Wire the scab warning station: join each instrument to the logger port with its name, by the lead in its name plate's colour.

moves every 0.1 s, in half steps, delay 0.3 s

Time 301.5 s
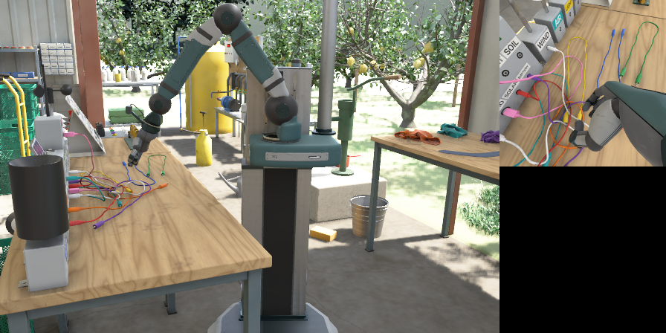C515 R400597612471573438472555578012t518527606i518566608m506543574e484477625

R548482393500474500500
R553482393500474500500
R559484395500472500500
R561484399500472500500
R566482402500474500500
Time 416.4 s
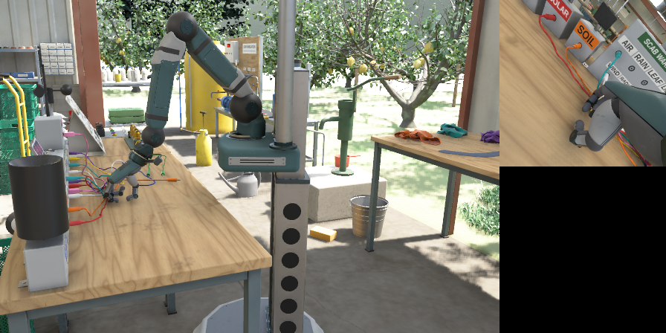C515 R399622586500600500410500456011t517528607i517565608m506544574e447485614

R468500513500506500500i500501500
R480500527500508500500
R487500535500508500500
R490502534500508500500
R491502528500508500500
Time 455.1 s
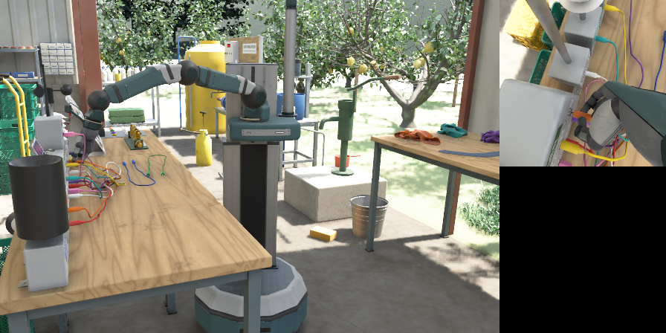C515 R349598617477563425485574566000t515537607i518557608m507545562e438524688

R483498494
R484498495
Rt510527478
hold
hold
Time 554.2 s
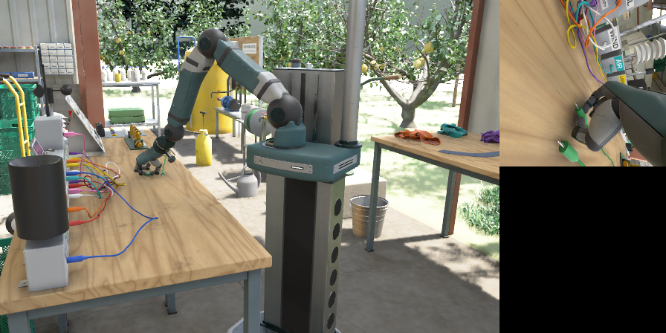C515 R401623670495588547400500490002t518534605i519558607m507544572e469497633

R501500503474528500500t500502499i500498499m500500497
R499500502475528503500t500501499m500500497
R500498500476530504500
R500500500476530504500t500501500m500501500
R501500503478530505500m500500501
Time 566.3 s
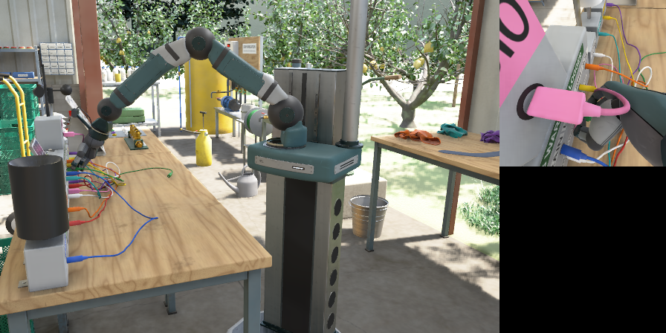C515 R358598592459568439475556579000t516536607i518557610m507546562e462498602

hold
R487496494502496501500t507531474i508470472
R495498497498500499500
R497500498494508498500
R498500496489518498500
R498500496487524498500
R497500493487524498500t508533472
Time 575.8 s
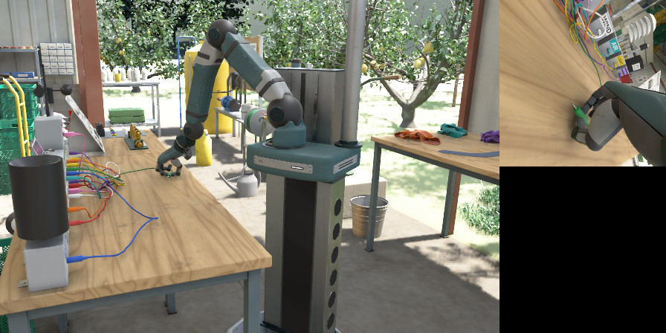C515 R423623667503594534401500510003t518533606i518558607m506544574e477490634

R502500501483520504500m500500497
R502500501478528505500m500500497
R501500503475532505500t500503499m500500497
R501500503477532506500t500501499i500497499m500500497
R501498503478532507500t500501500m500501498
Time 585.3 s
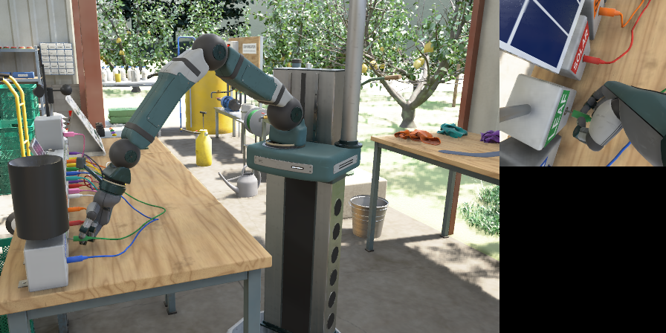C515 R402614493475555420477577560000t516535606i519556608m506545562e474504558

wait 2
R500500500
R503500502
R504502501
R504504498t504525482i506475479
R502504497t503521486i505478483m500501498
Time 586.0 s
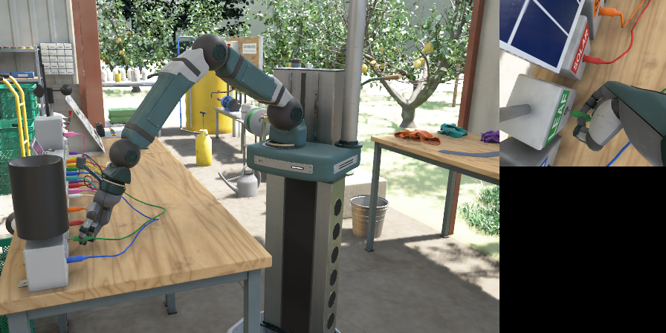C515 R402614493475555420477577560000t517536606i518557608m506545562e474503558

Rt503518489i505481486
Rt502514492i503484489
Rt502513493i503485490m500500501
hold
hold
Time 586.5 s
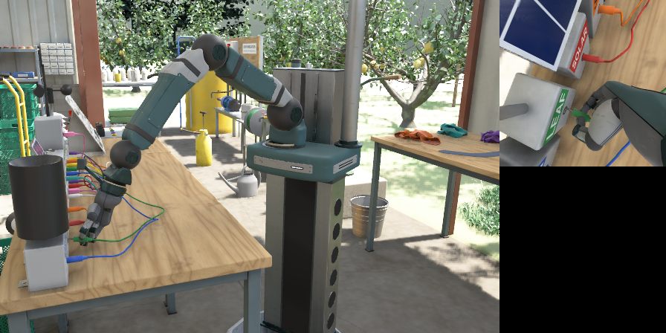C515 R403614493475555420477577560000t518536606i519556608m506546561e474504558

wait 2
R503502499
R504502498
R502502497
R501500496
R498500496
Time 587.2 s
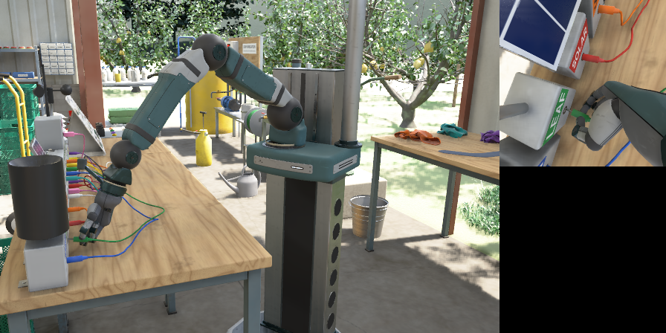C515 R403615493475555420477577560001t518535606i519556608m506546562e474504558

R497500498
R496500499
R494500498
R494500498
R494500498t502515492i503484488m500499501
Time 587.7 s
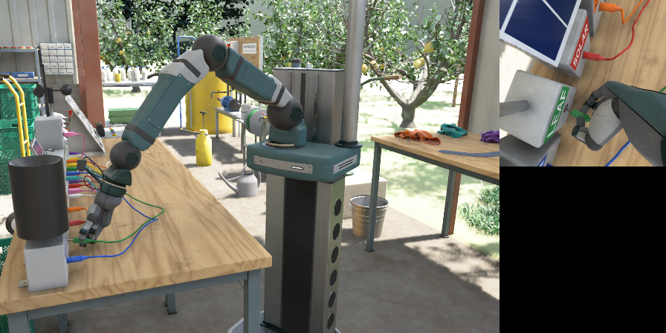C515 R403615492475555420477577559001t518535606i519556608m506546562e474504557

Rt503518490i504482486
Rt504521487i505479483
Rt504524485i506478482
Rt504526482i506476479
Rt505528479i507474476
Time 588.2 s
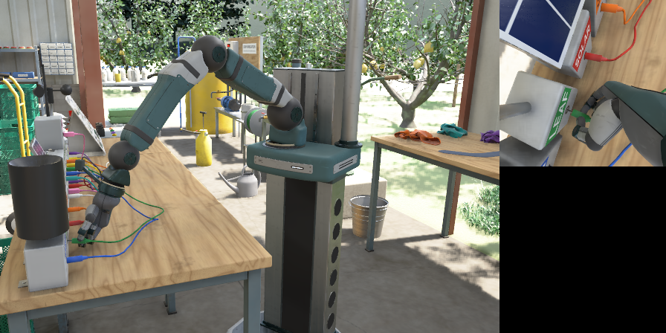C515 R402615491475555420477577560001t517535606i519556608m506545562e474505557

hold
hold
R493498500t505528480
R490496501500502500500
R487494498
R485494497
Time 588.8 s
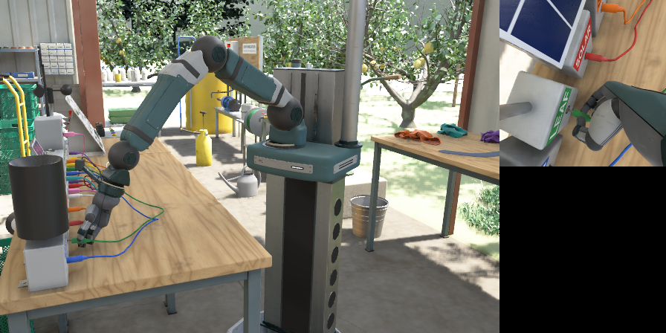C515 R402615491475555420477577560000t517536606i519556608m506545563e474505557

R486496496
R483496494
R484496492
R482498491
R485498490
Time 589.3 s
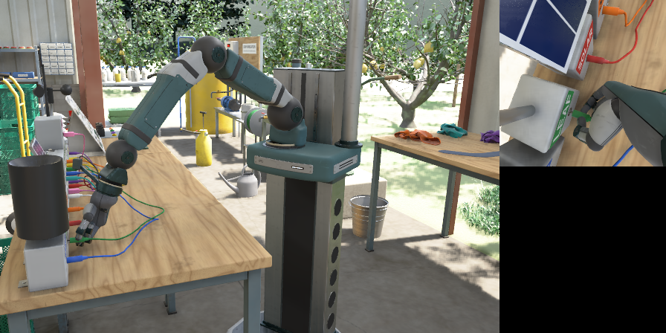C515 R400614492475555420478577560000t516536606i518557608m506545563e473505557

R485496490t507528478i507473477
R485498493
hold
R487498494
hold
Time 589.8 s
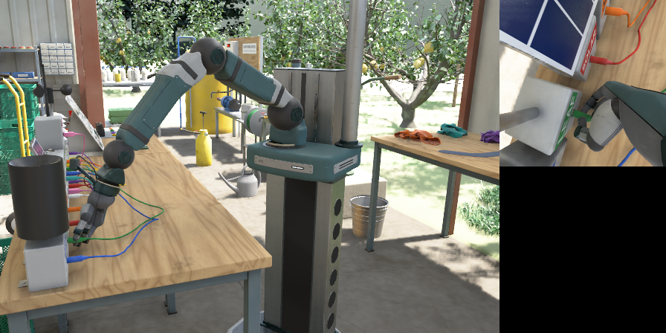C515 R399614491475555420478577560000t515536606i518557608m506545563e473506557

hold
R492500497t505522485i505478484
R500500500500500500500t502508496i502491496
Rt500499500i500501500
Rt500497500i499503500
R500500500t500495501i499505500
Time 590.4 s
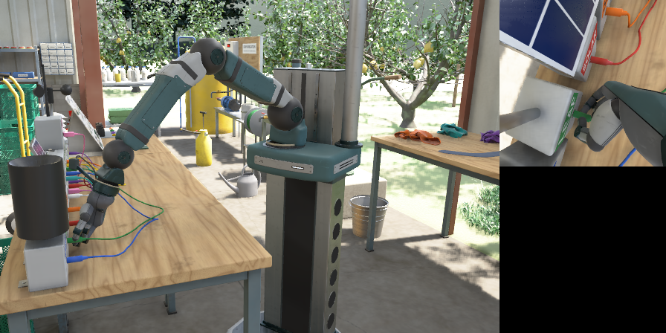C515 R399614491475555420478577560000t515536606i518557608m506545563e473506557

R502498504t502493501i499508499m500499505
R506488516500502500500t502493501i499506499m500499506
R512474529t502498499m500500506
R526456536500502500500t501501499i500500499m500500506
R543440533i500499500m500500505
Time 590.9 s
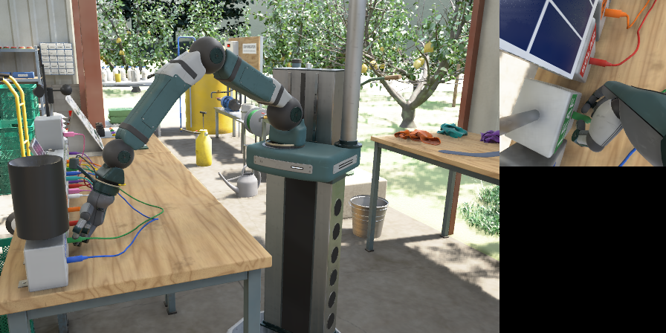C515 R399614492475555421478577560010t516529607i518564608m506544565e473506558

R557430523500498500500m500499504
R565428514500494500500t500494500i499507500m500500502
R572432511500492500500t499491500i499510500
R576434511500492500500m500500501
R577438514500492500500
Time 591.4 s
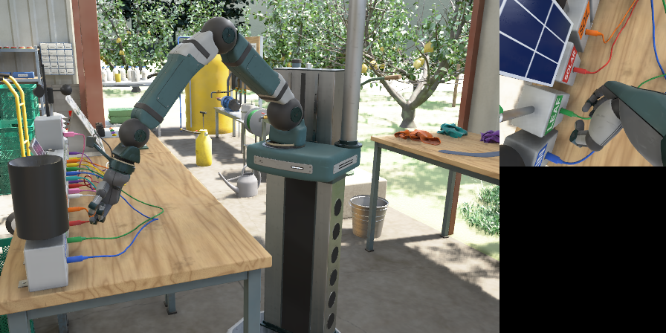C515 R408600499474555420478577560011t517528606i517565608m506543573e480493564

R574444515500492500500
R566454516501494498500t500499500
R557464515501494498500
R547472512
R537480510500496500500
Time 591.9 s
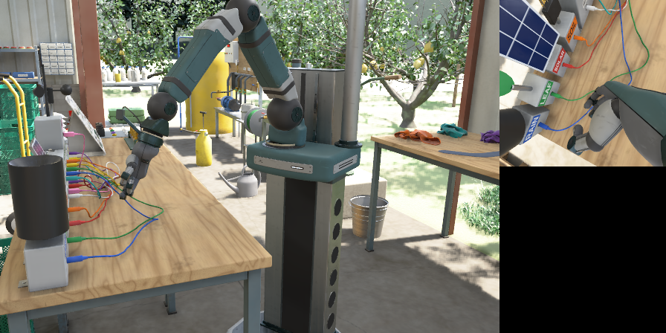C515 R427585503479554419474577558024t516520606i516575608m506543574e496478573

R521488504
hold
R501500498
hold
hold
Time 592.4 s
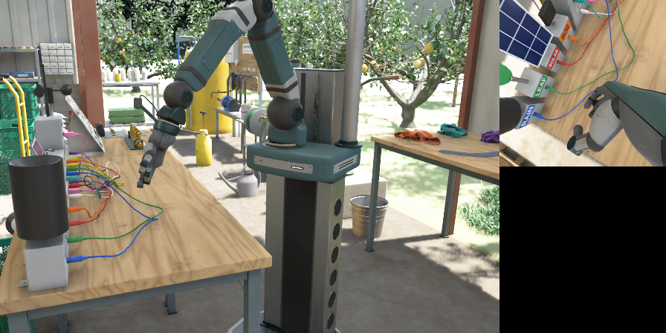C515 R436579506482554418472577557025t516519606i516575608m506543574e505472580

hold
hold
hold
hold
hold
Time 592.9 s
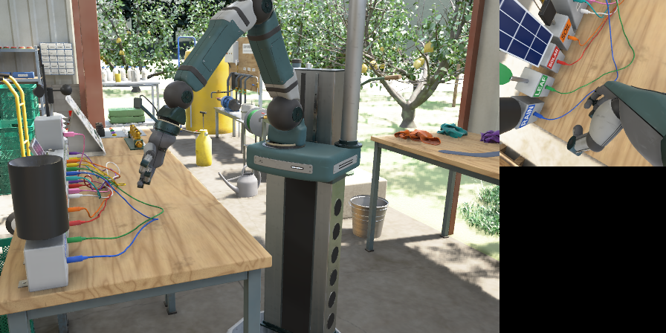C515 R436579506482555418472577557025t516519606i516575608m506543574e505472580

hold
hold
hold
hold
hold
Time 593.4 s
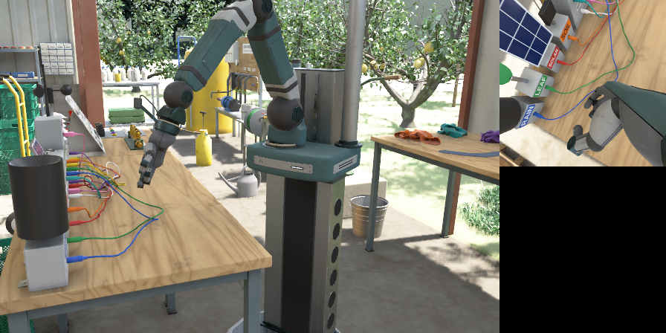C515 R436579506482555418472577557025t516519606i516575608m506543574e505472580

done
